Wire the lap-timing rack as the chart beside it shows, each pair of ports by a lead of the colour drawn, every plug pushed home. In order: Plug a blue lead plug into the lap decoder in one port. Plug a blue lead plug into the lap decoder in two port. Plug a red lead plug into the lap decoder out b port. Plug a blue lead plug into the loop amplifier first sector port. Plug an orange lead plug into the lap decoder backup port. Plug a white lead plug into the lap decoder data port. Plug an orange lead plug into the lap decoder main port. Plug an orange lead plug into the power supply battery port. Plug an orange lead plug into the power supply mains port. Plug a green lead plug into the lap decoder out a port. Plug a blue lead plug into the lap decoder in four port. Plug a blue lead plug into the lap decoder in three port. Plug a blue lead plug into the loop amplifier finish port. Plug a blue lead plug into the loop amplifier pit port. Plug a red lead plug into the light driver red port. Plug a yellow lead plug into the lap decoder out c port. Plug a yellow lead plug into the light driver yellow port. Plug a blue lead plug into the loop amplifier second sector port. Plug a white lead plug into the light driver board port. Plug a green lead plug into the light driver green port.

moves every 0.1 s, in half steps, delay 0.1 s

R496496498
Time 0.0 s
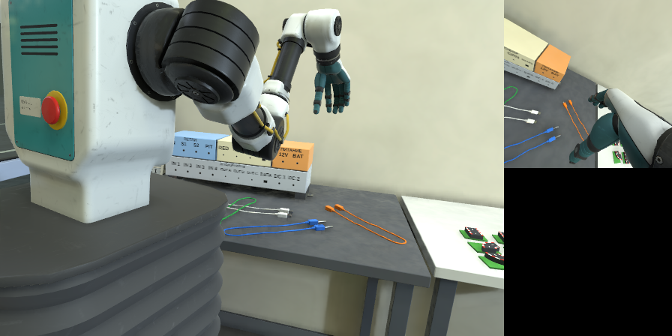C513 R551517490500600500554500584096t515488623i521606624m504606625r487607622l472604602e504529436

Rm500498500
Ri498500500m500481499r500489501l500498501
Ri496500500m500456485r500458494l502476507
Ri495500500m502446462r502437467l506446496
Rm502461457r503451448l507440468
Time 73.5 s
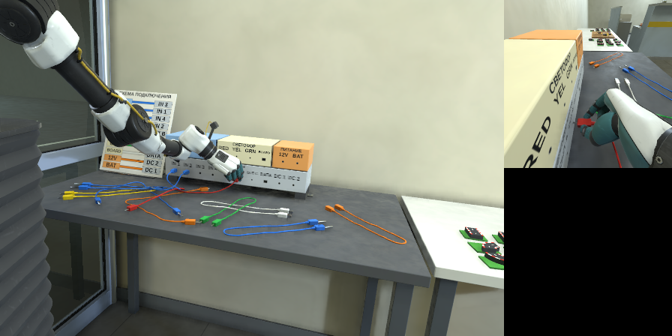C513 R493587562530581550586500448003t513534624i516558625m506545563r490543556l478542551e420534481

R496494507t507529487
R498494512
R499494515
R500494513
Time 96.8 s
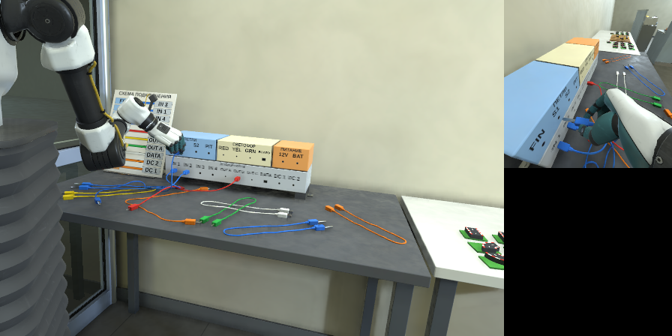C513 R438567570517582554595500469004t517533624i516559625m507545562r490543556l478541551e406551475

hold
hold
R494494503500512500500
R489494508501522498500
R490494510501516498500
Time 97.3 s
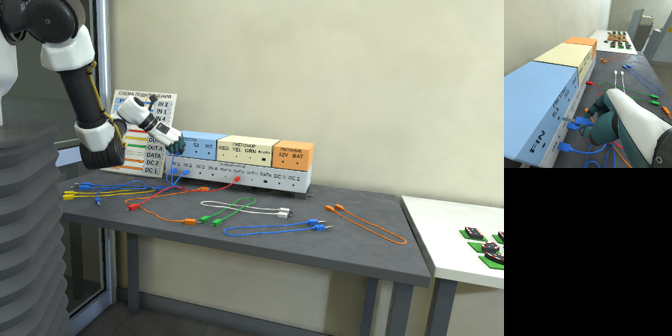C513 R437567571520582553593500464004t517533624i516559625m507545562r490543556l478541551e405550476

R496496507
R501496507
R503496506
R502496505
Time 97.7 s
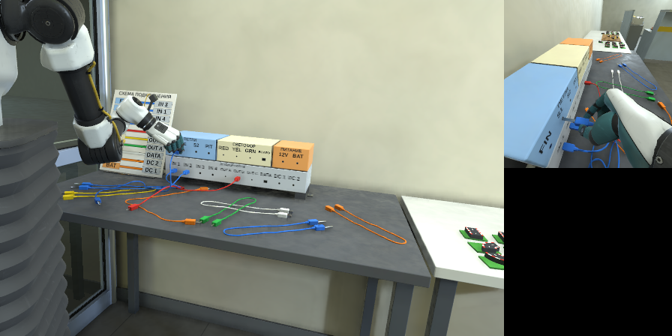C513 R437567573523582552592500460004t517533624i516559625m507545562r490543556l478541551e403548480

R499496506
R498496504
hold
hold
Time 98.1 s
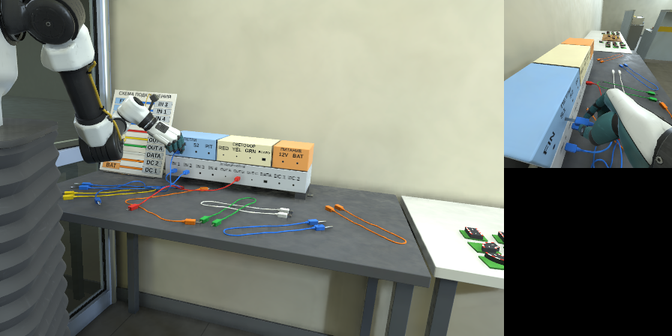C513 R437567574523582552592500460004t517533624i516559625m507545562r490543556l478541551e403547481

R499496497502504501500t500514496i502487496
R498496499i502486495
R498496504500504500500
R500494509500504500500t501514495
R501494512500504500500
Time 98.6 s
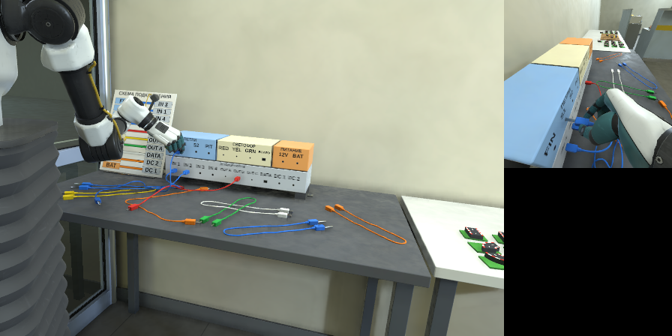C513 R437567574524582552591500458004t517533624i516559625m507545562r490543556l478541551e402547482

R501496512501504498500
R501496514501504498500t502517494i503482493
R500496516500504500500t503520493i504479491
R502496517500504500500t504523491i505476489
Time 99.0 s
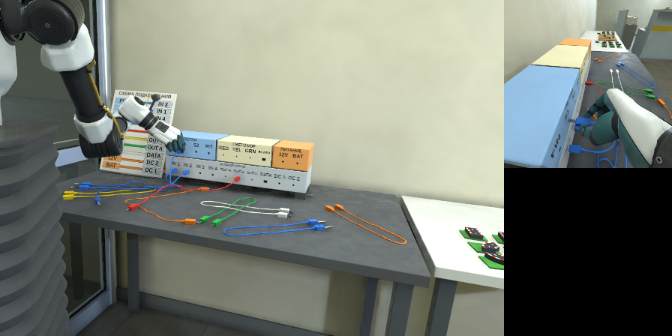C513 R438567577526582551589500455004t515534624i516559625m507545562r490543556l478541551e401545486

R500496516502504501500t504526490i505473488
R501496519502504501500t506528488i506470486
R502496522502504501500t506529487i506469485
R504496522t508528487i507468484
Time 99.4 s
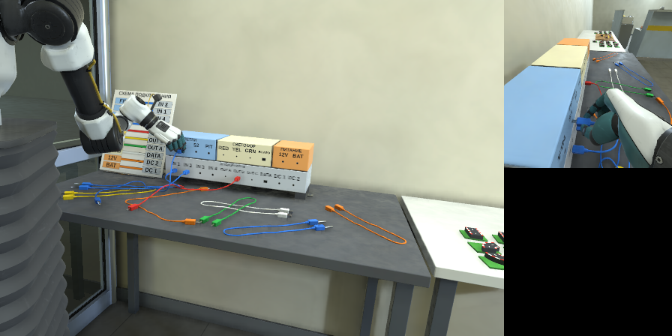C513 R438567578527582550588500452002t513535623i516560626m507545562r490543556l478541551e401543489

R503498524
R503498520501502498500
R501496514
hold
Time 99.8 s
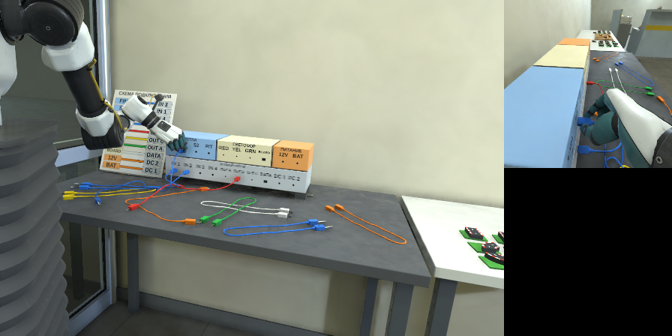C513 R439567581529582549587500450002t513536623i515560626m507545562r490543556l478541551e400540492

hold
R500496504t508521492i505475489
R499496497t502507498i501491497
Rt500499500i500501500
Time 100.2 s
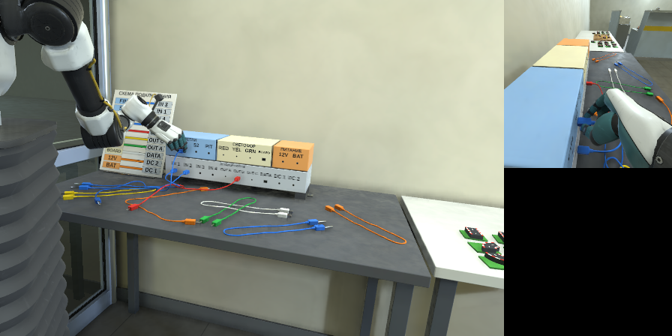C513 R439567581529582549586500450002t513536623i515560626m507545562r490543556l478541551e400540492

R498498499t500497500i500503500
Rt500496500i499505500
Rt502491500i500508499m500499505r500498504l500500503
Rt502492501i500506500m500499504r500499503l500499503
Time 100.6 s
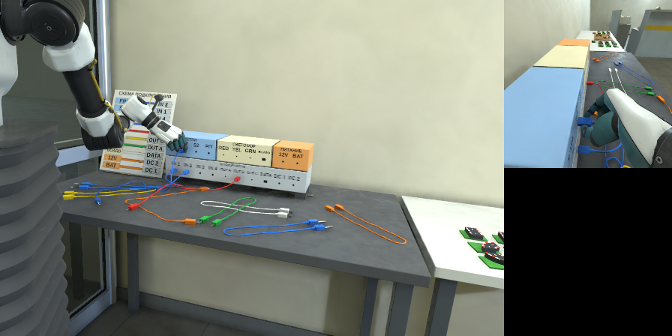C513 R439567581529582550587500450007t513533623i515564626m507545562r490543556l478541551e400541491

Rt502495501i500502500m500499507r500498506l501498506
R498492492m500500506r500499504l501499503
R495474472m500500502l500500503
R492456448m499500502r500500502l500500502
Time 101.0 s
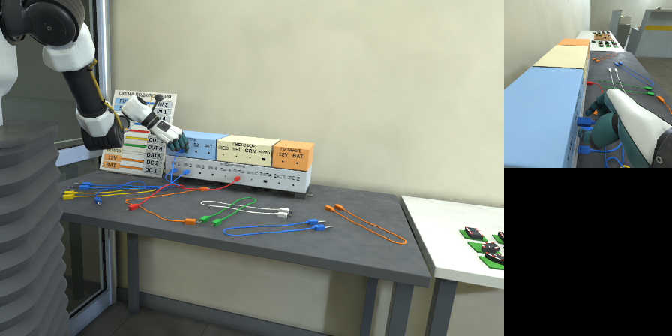C513 R439567581529582550587500450016t515525624i515569626m507544570r490540562l478540556e400541491

R498458431m499499503r500500502
R508474425500502500500r500500502
R523500424501510498500m500500502r500500502l501500501
R533522429504518497500r500500502
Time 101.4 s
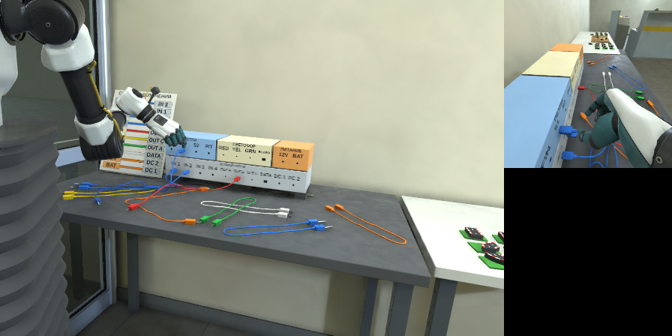C513 R439560568529582550586500450016t515525624i515569626m506543573r490540564l478540558e403547482

R536544446505528496500
R534558466505536496500l500499501
R532570492505526496500
R529578513
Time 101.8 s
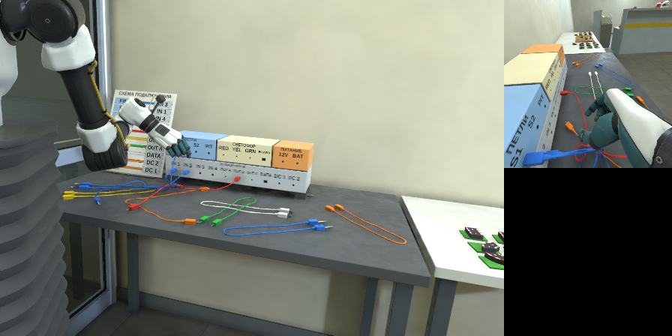C513 R446569556540580546576500435016t515525624i515569626m506543574r490540566l479539559e408551474

R530584525
R527578526
R517548516
hold
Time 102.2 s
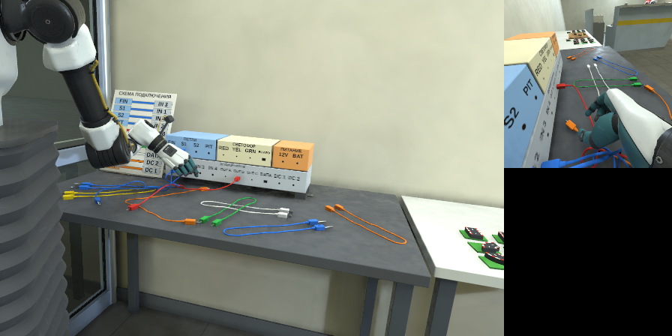C513 R453586561543579545573500431016t515525624i515569626m506543574r490540566l479539560e409549478

R498496499
hold
R500498500
R511508508
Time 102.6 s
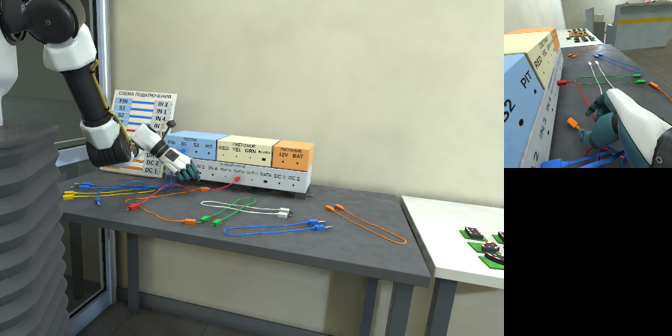C513 R454588561543579545573500431016t515525624i515569626m506543574r490540566l479539560e409549478

R524518515499500502500
R529522518
R527522517
R520526513
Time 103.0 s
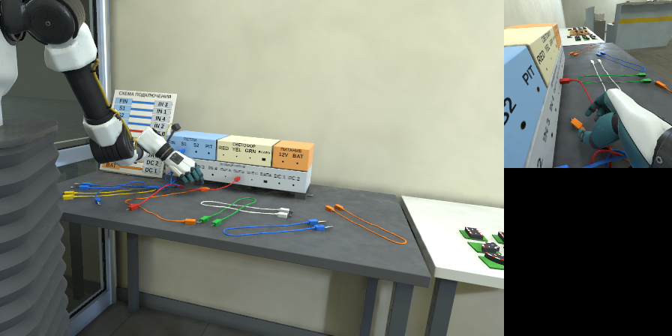C513 R458592564542579544573500431016t515525624i515569626m506543574r490540566l479539560e410546482

R513526509
R507524504
R503518499
R499508497
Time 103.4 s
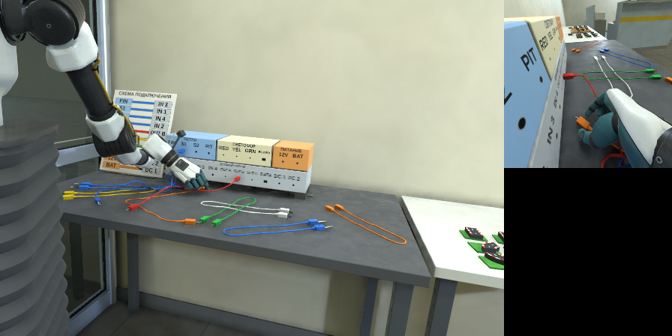C513 R462598567542579544573500431016t515525624i515569626m506543574r490540566l479539560e410543487

hold
hold
Rt500505500i500494500
hold
Ri500493500
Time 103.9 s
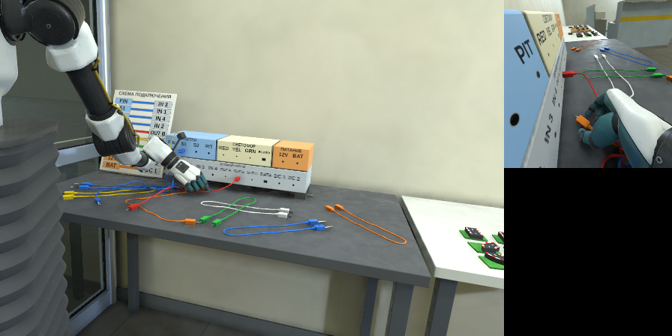C513 R462600567542579545573500431015t515526624i515568626m506543574r490540566l479539560e409543487

Rt499504500i500493500
R498498499t499504500i500493500
Rt500504500i501492499
Rt500503499i501493498l500500499
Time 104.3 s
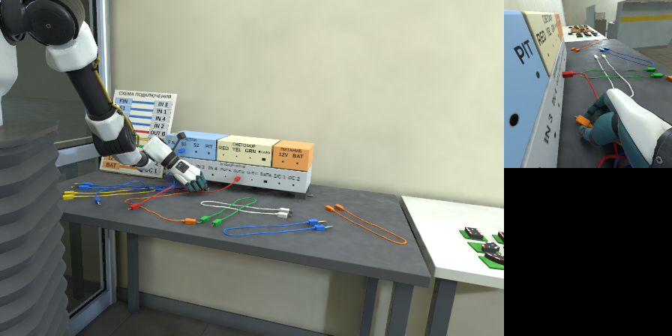C513 R462600567542579545573500431007t515531624i515561626m506543574r490540566l479539560e409543487

Rt501510497i502488496m500500498r500500498l500501498
Rt501517494i503483493m500500497r500500497l501500497
Rt501518494i503482493m500500497r500500497l501501497
Rt501519494i503482493m500500497r500500497
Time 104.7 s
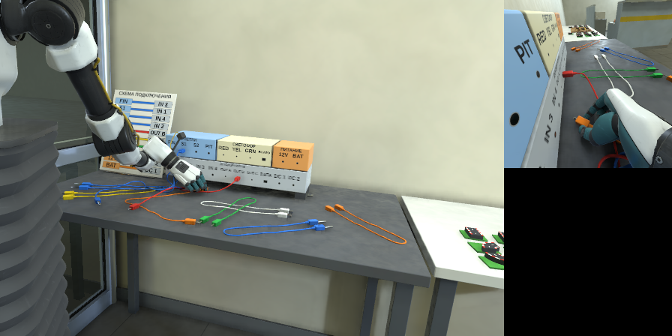C513 R462600567542579545573500431004t516531624i516558626m506543573r490540565l478539559e409543487

R499498497t501518494m500500497r500500497l501500498
Rm500500497r500500497l500500498
hold
Rm500500497r500501497l500500498
R502482496498494499500t502521493i504479492m500500497l500501498
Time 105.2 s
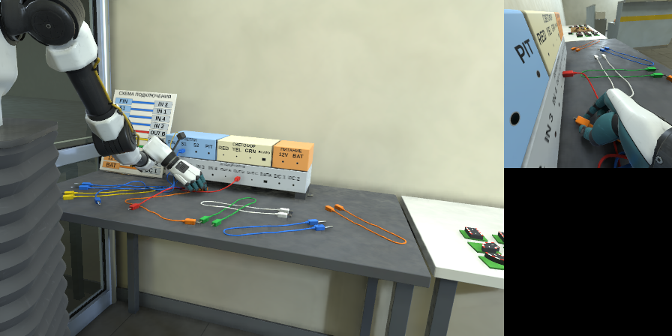C513 R462600567542579545573500431004t516532624i516558626m506544568r490540560l479540554e409543487

R508454493497484501500t502522492i504479491m500500497r500501498l500501498
R518434487496474503500t502517495i501483493m500500497r500501498l500501498
R525438479493462505500t504512497i496486495m500501498
R531440476493454505500t507514496i497484494r499501499l500501499
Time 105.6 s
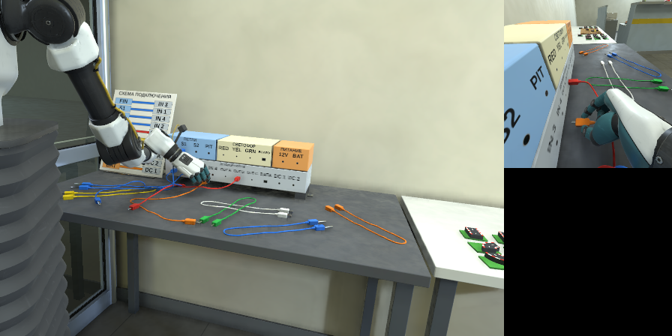C513 R464591565534581548582500442002t511534624i519558626m506544564r490542557l478541552e415547480

R539422478497454501500t507510497i500489496m500501499r499501499
R552420476503456499500i501490496
R573450469505452498500r500501499
R574482467503456499500t501513496i502488496r500501500
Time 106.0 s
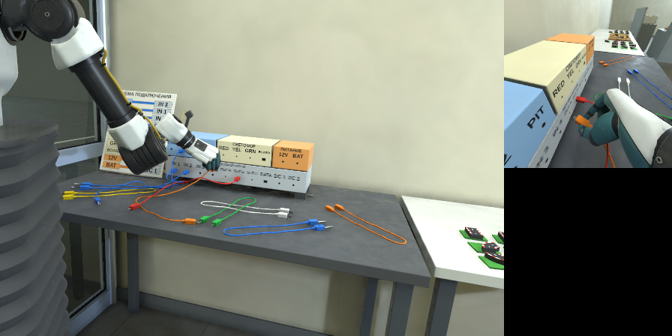C513 R473577560516582555596500472005t517532624i516558626m506545563r490542556l478542551e435547463

R544496478502474501500t500514496i502485495
Rt500516495i503483494
R497496501t500511497i502488496
Rt501510497i502489496
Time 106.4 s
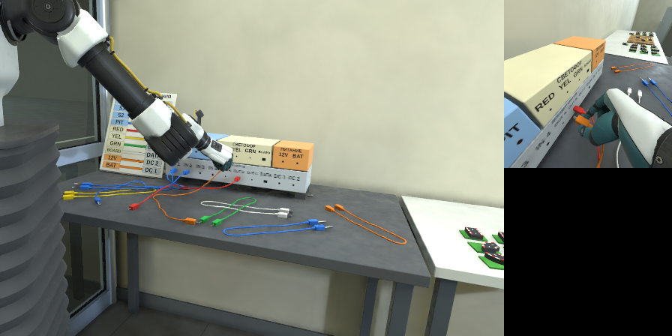C513 R481577557506581558599501488004t517532624i516558626m506545562r490543556l478542551e454536451

hold
B499497498
B498490494
B496482488
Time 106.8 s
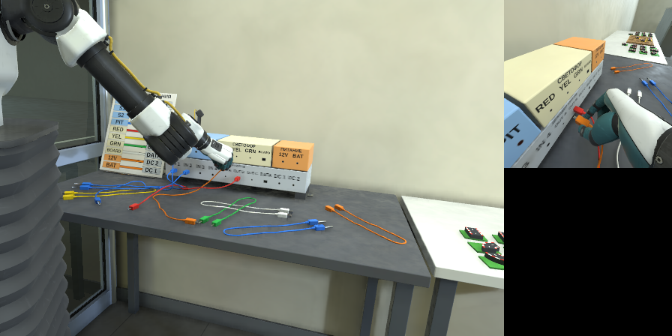C513 R482576557507581558599500487005t517532624i516558626m506545562r490543556l478542551e454536451

B495474483
B494468479
B492464477
Rt500511497 B491461475
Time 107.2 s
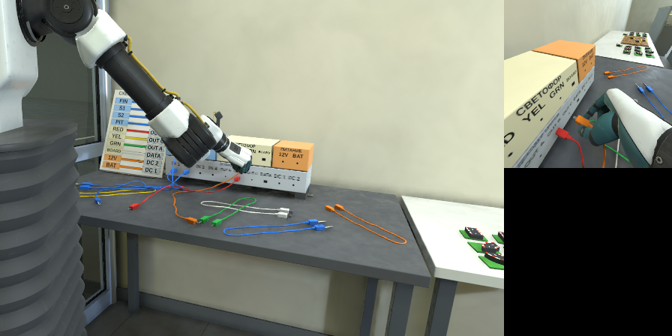C513 R498577551510581558599500483005t517532624i516558626m506545562r490543556l478542551e465536447

B491460474
B492462475
B493464477
B494470480
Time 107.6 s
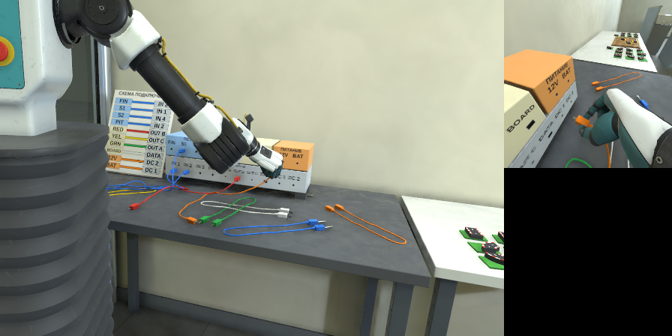C513 R523577540514581557597501476005t516532624i516558626m506545562r490543556l478542551e483536438

B495476484
B496484489
hold
hold
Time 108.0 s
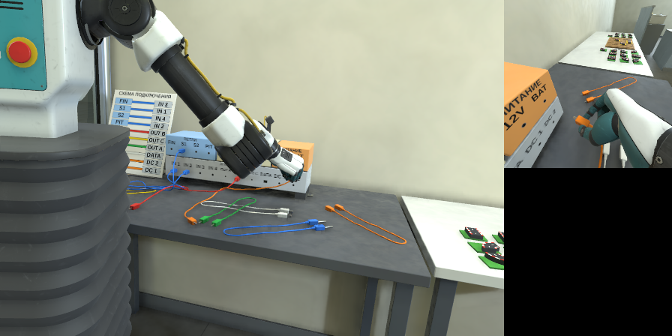C513 R540577532516581556596501471005t516532624i516558626m506545562r490543556l478542551e495536432

hold
hold
hold
hold
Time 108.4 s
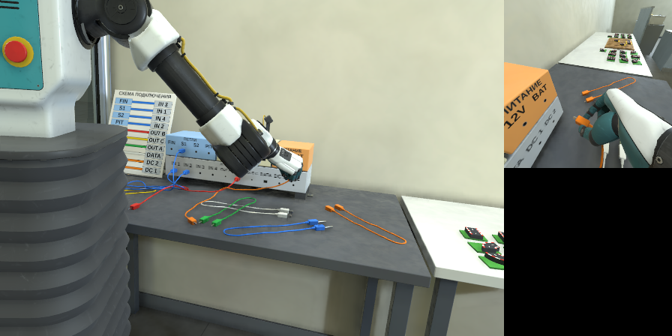C513 R539576531517581556596500471005t516532624i516558626m506545562r490543556l478542551e495537432

hold
hold
hold
R499516522500496500500
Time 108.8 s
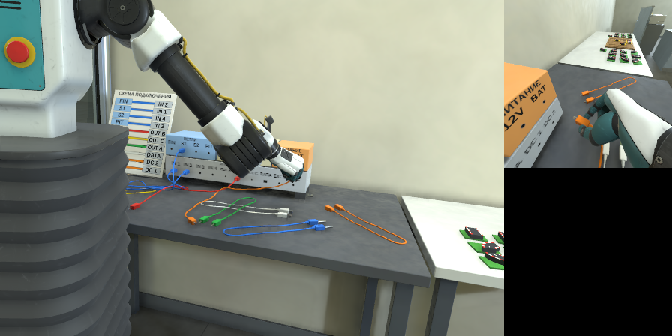C513 R540577531517581556596500471005t516532624i516558626m506545562r490543556l478542551e495536432

R500536546501492498500
R503544558501488498500t500512496i502488496
R506540553500488500500t500514496i502486496
R504522534t500516495i502484494
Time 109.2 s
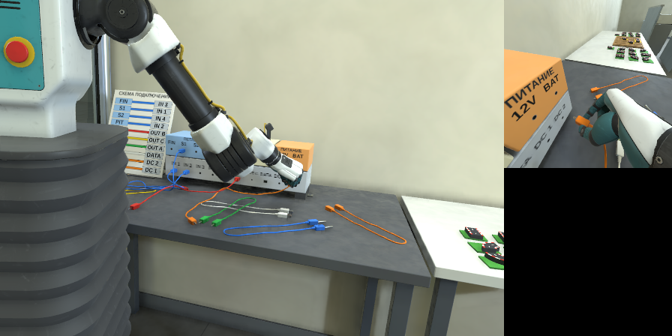C513 R541584540513581557597500477005t516532624i516559626m506545562r490543556l478542551e488541439

R501506512t501518494i503482493
Rt502515495i503484494
Rt501510497i502490496
hold
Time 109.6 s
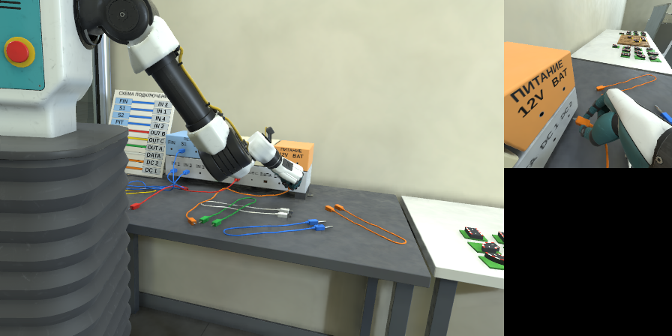C513 R541587543512581557598500479004t515532624i516558626m506545562r490543556l478542551e485543444

hold
R502498508496504500500i501489497
R506500514493506501500
R503498515495506502500
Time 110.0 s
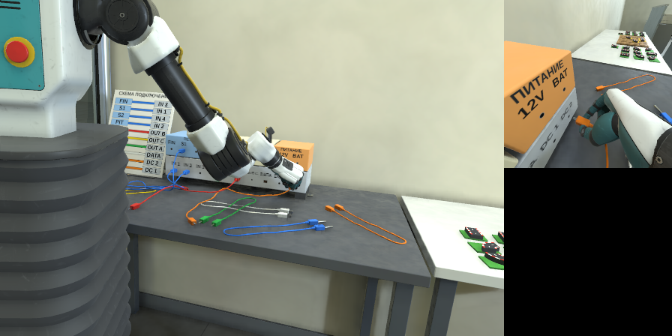C513 R542587544513582556597500477005t515532624i516559626m506545562r490543556l478542551e485543446

R502496510
R500496509
R501496507
R501496507501506498500
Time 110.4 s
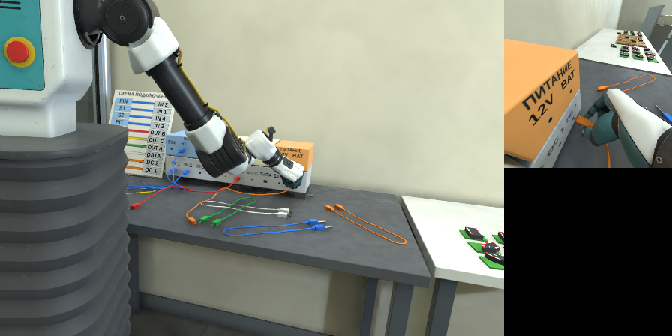C513 R543587547513583554597501475004t515532624i516559626m506545562r490543556l478542551e483542451

R501494507501512498500
Rt503512497i502487496
R500496504500504500500t505514496i503485495
Rt505516495i503483493
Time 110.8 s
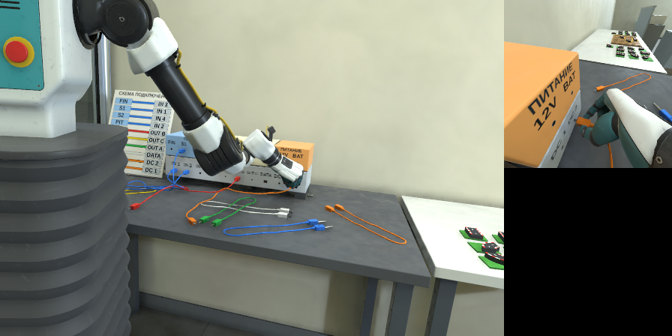C513 R543587547517583553595500470004t513533624i516559626m506545562r490543556l478542551e481543454

Rt505518494i503481492
Rt506524491i504476489
R496496503500506500500t507531486i506470485
R495496504500514500500t507532486
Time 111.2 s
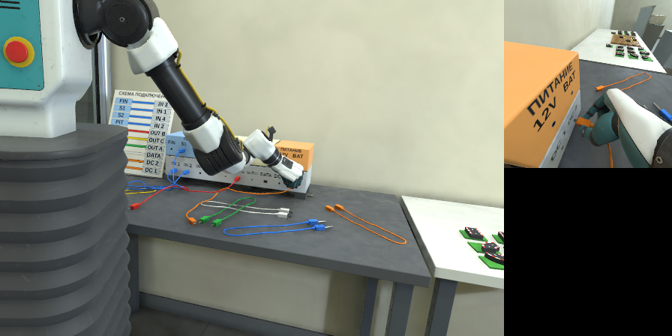C513 R543587547517583553595500469003t514533624i516558626m506545562r490543556l478542551e481542455

R495496509501518498500i506469484
R498496512501518498500
R499496515500518500500
R498496517500516500500
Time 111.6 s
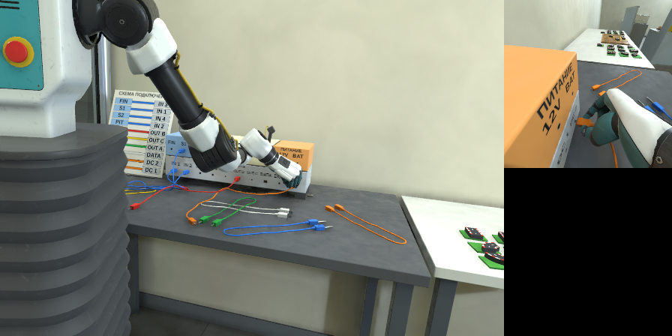C513 R543587548524583550590500457003t512534623i516558626m506545562r490543556l478542551e478542460

R499496518503510499500t511531486
R499496518503504499500
R501496519503504499500
R501496519501506498500
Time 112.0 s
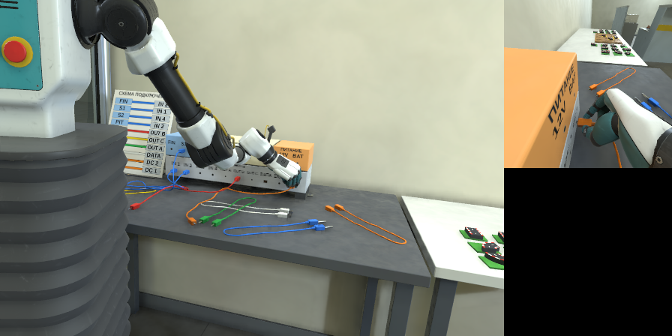C513 R543587549527583548587500451002t510535623i516558626m506545562r490543556l478542551e475541465

R499498515500504500500t513530486
hold
Rt515529487
R499494511503500499500
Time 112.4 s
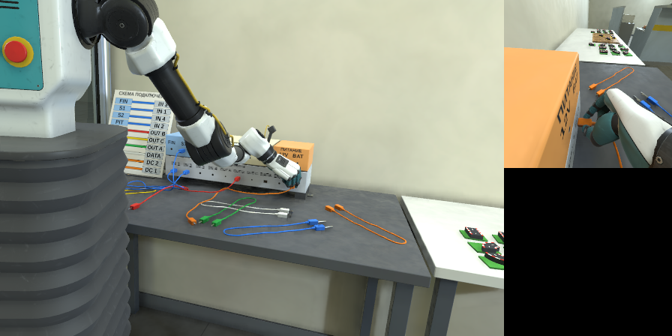C513 R543587550528584547586500449002t510535623i516558626m506545562r490543556l478542551e474540468

hold
R500494513
hold
Rt516530486i506469484
R499494511t512523491i504476489
R499496506t504508498i501491497
R500496500t500499500i500501500
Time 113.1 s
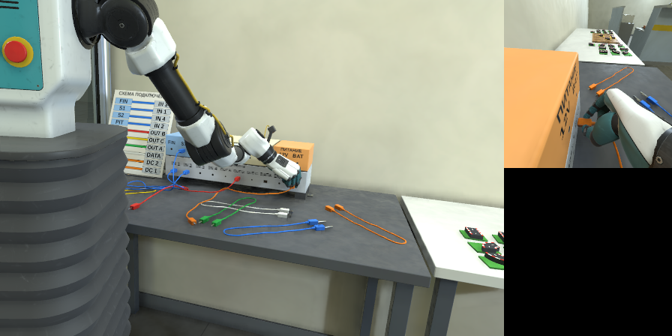C513 R543587550529584547586500449002t511535623i516559626m506545562r490543556l478542551e474540467

R498496499t500496500i499502500
R498496499t500495500i499504500
Rt503490501i499510499m500499505r500498503l500498504
Rt504493501m500499504r500497504l500499503
